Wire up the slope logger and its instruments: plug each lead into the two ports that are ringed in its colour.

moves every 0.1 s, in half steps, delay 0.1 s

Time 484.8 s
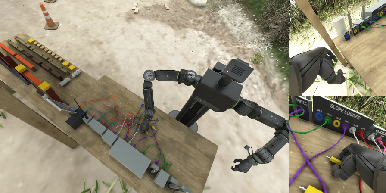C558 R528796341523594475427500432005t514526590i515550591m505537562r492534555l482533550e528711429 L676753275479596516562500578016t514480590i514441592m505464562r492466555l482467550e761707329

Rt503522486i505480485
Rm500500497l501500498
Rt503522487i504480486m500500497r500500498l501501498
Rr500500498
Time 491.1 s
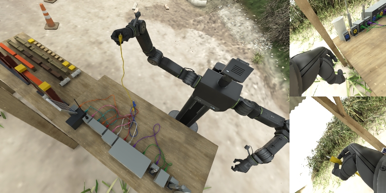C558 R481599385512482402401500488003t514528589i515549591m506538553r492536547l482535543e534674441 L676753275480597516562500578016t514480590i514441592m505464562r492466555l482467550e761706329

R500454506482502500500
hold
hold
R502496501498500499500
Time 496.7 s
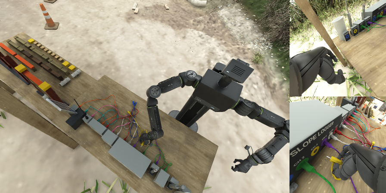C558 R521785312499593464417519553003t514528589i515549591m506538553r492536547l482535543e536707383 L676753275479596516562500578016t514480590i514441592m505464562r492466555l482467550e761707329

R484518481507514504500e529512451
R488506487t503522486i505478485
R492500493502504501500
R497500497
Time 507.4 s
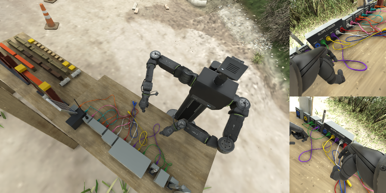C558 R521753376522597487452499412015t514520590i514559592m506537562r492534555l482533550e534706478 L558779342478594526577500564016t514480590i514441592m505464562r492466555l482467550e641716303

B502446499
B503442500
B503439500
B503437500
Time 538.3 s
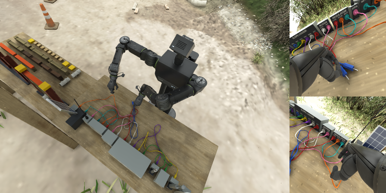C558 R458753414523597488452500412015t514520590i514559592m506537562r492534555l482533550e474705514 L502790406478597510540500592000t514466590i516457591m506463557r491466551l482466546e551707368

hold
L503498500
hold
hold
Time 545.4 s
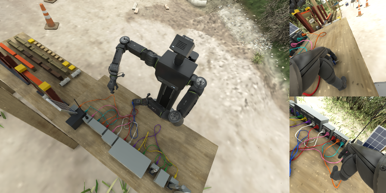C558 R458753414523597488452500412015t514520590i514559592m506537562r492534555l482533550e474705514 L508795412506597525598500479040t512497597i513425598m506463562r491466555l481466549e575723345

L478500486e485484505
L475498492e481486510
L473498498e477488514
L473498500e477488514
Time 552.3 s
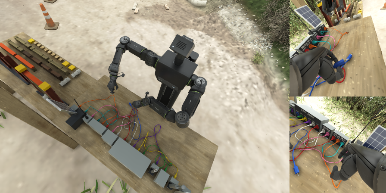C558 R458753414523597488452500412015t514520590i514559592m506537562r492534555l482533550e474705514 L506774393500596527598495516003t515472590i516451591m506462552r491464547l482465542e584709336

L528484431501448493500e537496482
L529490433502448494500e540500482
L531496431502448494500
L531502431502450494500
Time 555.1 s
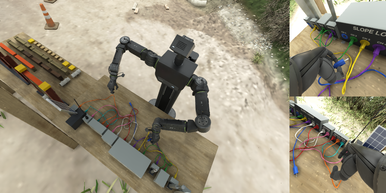C558 R458753414523597488452500412015t514520590i514559592m506537562r492534555l482533550e474706514 L536777317461591512451468581003t516472590i516452591m506462552r491464547l482465542e610700327

L526512433505450504500
L519520435505448504500
L514528438503450505500
L504536450503458505500
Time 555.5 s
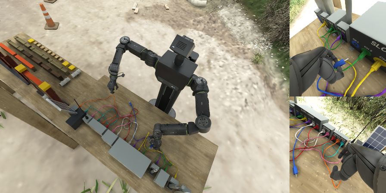C558 R458753414523597488452500412015t514520590i514559592m506537562r492534555l482533550e474706514 L539779306457590504431465563003t516472590i516452591m506462552r491464547l482465542e610703327

L496540462502468504500
L491540471500480503500e467526508
L490536478
L490524481
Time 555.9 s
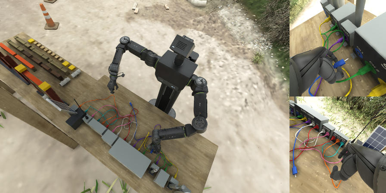C558 R458753414523597488452500412015t514520590i514559592m506537562r492534555l482533550e474705514 L538786300455589497422462550003t516472590i516452591m506462552r491464547l482465542e606707328

L492514485500498500500
hold
hold
hold
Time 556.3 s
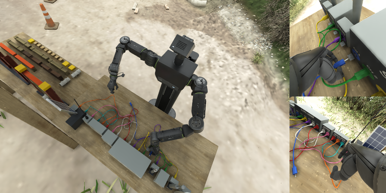C558 R458753414523597488452500412015t514520590i514559592m506537562r492534555l482533550e474705514 L537788297455589497421463549003t516472590i516452591m506462552r491464547l482465542e603709329

L502498501499500502500
Li504521484
hold
L503498500
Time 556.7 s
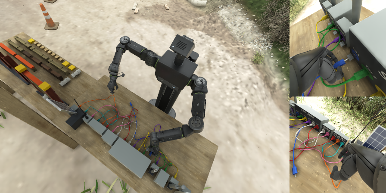C558 R458753414523597488452500412015t514520590i514559592m506537562r492534555l482533550e474705514 L537788297455589496421462549003t516472590i516452591m506462552r491464547l482465542e604709329

hold
L500498494499502502500
L496496486496506502500
L490496481
L490496481
L492498485499502502500
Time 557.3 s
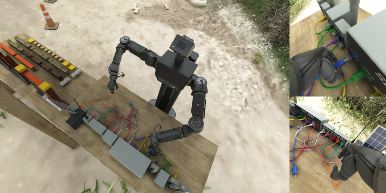C558 R458753414523597488452500412015t514520590i514559592m506537562r492534555l482533550e474705514 L536788295454589496423463551003t516472590i516452591m506462552r491464547l482465542e602709329

L495498488
L496500489
L496498489
L497500492
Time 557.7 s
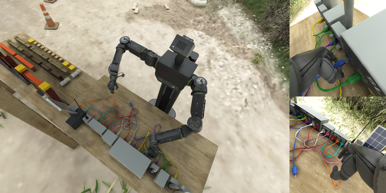C558 R458753414523597488452500412015t514520590i514559592m506537562r492534555l482533550e474705514 L534788293454589496423463552003t516472590i516452591m506462552r491464547l482465542e601710330

hold
hold
hold
hold
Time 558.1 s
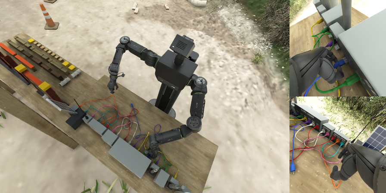C558 R458753414523597488452500412015t514520590i514559592m506537562r492534555l482533550e474705514 L534788292454589496423462552003t516472590i516452591m506462552r491464547l482465542e601710330

hold
L498498496
L497498495
L494498492
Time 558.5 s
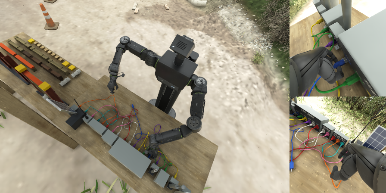C558 R458753414523597488452500412015t514520590i514559592m506537562r492534555l482533550e474705514 L534788292454589496423463552003t515472590i516451591m506462552r491464547l482465542e600710330

L494498489
L492498488
L492498488
L492496488
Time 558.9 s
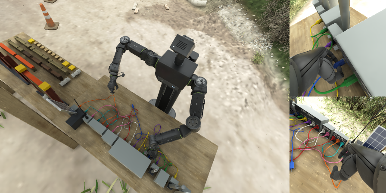C558 R458753414523597488452500412015t514520590i514559592m506537562r492534555l482533550e474705514 L533788291454589496423462552003t515472589i516451591m506462552r491464547l482465542e599711330

L491496486
L488496487
L488496484
Lt504479487i505521485
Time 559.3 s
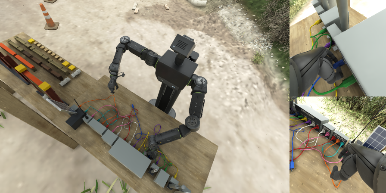C558 R459753415523597488452500412015t514520590i514559592m506537562r492534555l482533550e474705514 L532788290454589496423462551003t513472589i515451591m506462552r491464547l482465542e597711331

L491498489
hold
hold
hold
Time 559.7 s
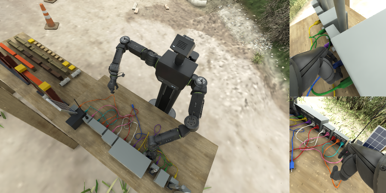C558 R459753415523597488452500412015t514520590i514559592m506537562r492534555l482533550e474705514 L532788289454589496423462551003t513472589i515451591m506462552r491464547l482465542e597712331

hold
L498498496
L503498500
L506498502
L506498505
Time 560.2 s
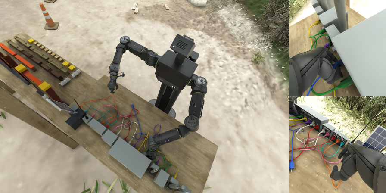C558 R458753414523597488452500412015t514520590i514559592m506537562r492534555l482533550e474705514 L532788289454589496423462552003t513472589i515451591m506462552r491464547l482465542e598711331

hold
Lt503483491i504517489
Lt500494497i501507497
L502498501t499500500i500500501
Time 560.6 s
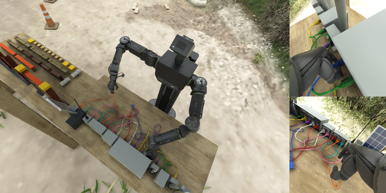C558 R458753414523597488452500412015t514520590i514559592m506537562r492534555l482533550e474705514 L532788290454589496423462552004t514473590i515451591m506462552r491464547l482465542e598711330

Lt500501500i500499500
Lt500502499i500499499
L503500500t500502499i500499499
L503496500t499505501i499495499m500500502r500501501l500500501
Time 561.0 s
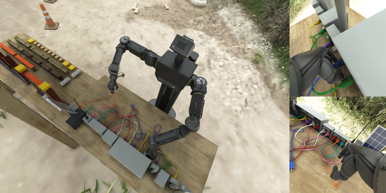C558 R458753414523597488452500412015t514520590i514559592m506537562r492534555l482533550e474705514 L532788290454589496423462552007t514475589i515448592m506462552r491464547l482465542e598711330

L506482502i499494500m500501505l501502502e503482497
L508466509t500502501i499496500r500500504l500501503e511472494
L517446523i500499500m500500505r500501504l501502505
L527432539500502500500t501502500i500498500m500500505r500501506
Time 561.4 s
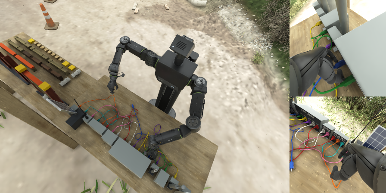C558 R458753414523597488452500412015t514520590i514559592m506537562r492534555l482533550e474705514 L533784291454589496423463552013t514478590i514443591m506463557r491465550l482466546e600708330

L531432559498510499500l500500503e553444485
L528442577497520497500m500501503r500500503l500500501e546440487
L515462587495532496500r500500502l500500501e528446495
L499480587497542495500
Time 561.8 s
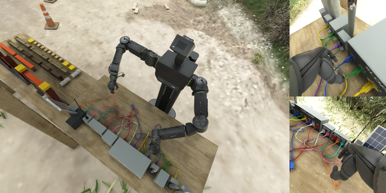C558 R458753414523597488452500412015t514520590i514559592m506537562r492534555l482533550e474705514 L536775301454589498427464559015t514481590i514441591m506464562r491466555l482467549e608699328

L485494585495550493500l501500501
L476500583494552495500
L472504581493552496500
L470506580493552496500
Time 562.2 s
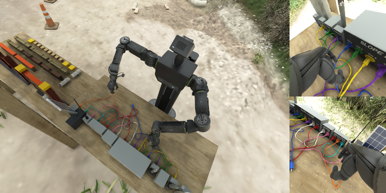C558 R458753414523597488452500412015t514520590i514559592m506537562r492534555l482533550e474706514 L533774314458590507445469577015t514481590i514441591m506464562r491466556l482467550e607696328

L470506580493552496500e475494505
L470506580493554496500
L470504580491552498500
L472506579491552498500
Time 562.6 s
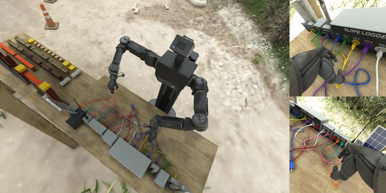C558 R458753414523597488452500412015t514520590i514559592m506537562r492534555l482533550e474705514 L528775327463592514469473591015t514481590i514441591m506464562r491466556l482467550e603695328

L472506579492552501500
L472506579492552501500
L470506580493552502500
L469504579493552502500
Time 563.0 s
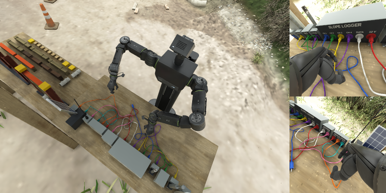C558 R458753414523597488452500412015t514520590i514559592m506537562r492534555l482533550e474705514 L523776339468593519495478597015t514481590i514441591m506464562r491466556l482467550e598696330

L469504579492552503500
L470504577492552503500
L472506579492552503500
L472506579492552503500e460502516
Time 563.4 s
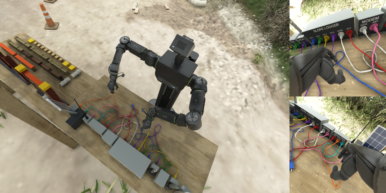C558 R458753414523597488452500412015t514520590i514559592m506537562r492534555l482533550e474705514 L518777352473593524523483596015t514481590i514441591m506464562r491466556l482467550e593697331

L470506580492552506500e459504517
L470504580492552506500e463504515
L470504580493552508500e466506515
L472504579495552506500e470516513
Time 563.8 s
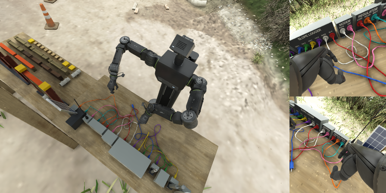C558 R458753414523597488452500412015t514520590i514559592m506537562r492534555l482533550e474705514 L513778363477594526547487588015t514481590i514441591m506464562r491466556l482467550e588697333

L470506580495552506500e481538510
L470506577493552508500e488554508
L470506577495552509500e489558509
L470506577495552509500
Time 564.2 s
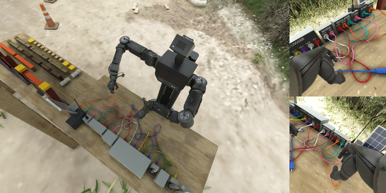C558 R458753414523597488452500412015t514520590i514559592m506537562r492534555l482533550e474705514 L507780377483594529572492569015t514481590i514441591m506464562r491466556l482467550e584704335

L470504577496552510500
L470504577496552510500
L474504570498546509500
L479504558499538507500
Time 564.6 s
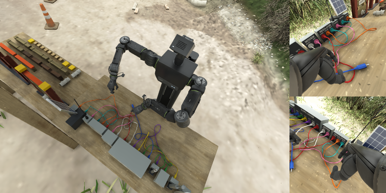C558 R458753414523597488452500412015t514520590i514559592m506537562r492534555l482533550e474705514 L502780389487594531589497546015t514481590i514441591m506464562r491466556l482467550e579707338

L485502545500528506500
L490500533499522504500
hold
hold
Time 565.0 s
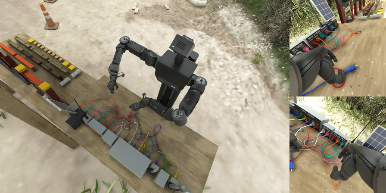C558 R458753414523597488452500412015t514520590i514559592m506537562r492534555l482533550e474705514 L500781395489594532594500533015t514481590i514441591m506464562r491466556l482467550e576708340

L500500503
hold
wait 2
L501506508e492504506
L496518517502498501500e488516511
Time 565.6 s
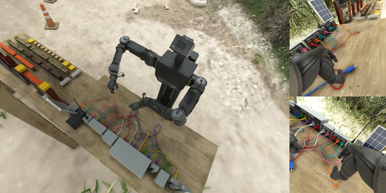C558 R458753414523597488452500412015t514520590i514559592m506537562r492534555l482533550e474705514 L499781395489594532595500532015t514481590i514441591m506464562r491466556l482467550e575708341

L491538529e482542521
L490554536502496501500e488574526
L492558530e495576524
L497550519e499564520
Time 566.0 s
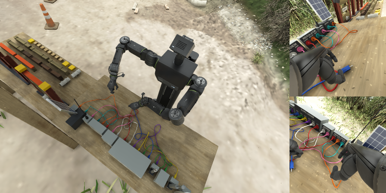C558 R458753414523597488452500412015t514520590i514559592m506537562r492534555l482533550e474705514 L497788400488594533594500534015t514481590i514441591m506464562r491466556l482467550e573716344

L501542508
L502536501
L503528500
L503522500
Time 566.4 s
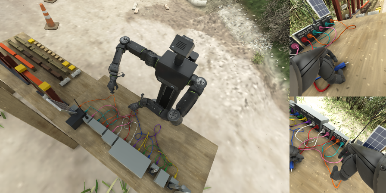C558 R458753414523597488452500412015t514520590i514559592m506537562r492534555l482533550e474706514 L497795401488594533594500534015t514481590i514441591m506464562r491466556l482467550e574723346

hold
hold
hold
hold
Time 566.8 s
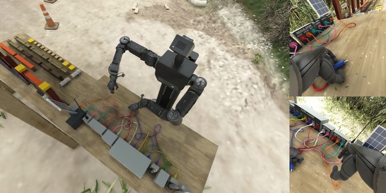C558 R458753414523597488452500412015t514520590i514559592m506537562r492534555l482533550e474706514 L497796401488594533594500534015t514481590i514441591m506464562r491466556l482467550e574724346

Lt500495500i500505500
L503500500
Li500505500
Lt500498500i500505500
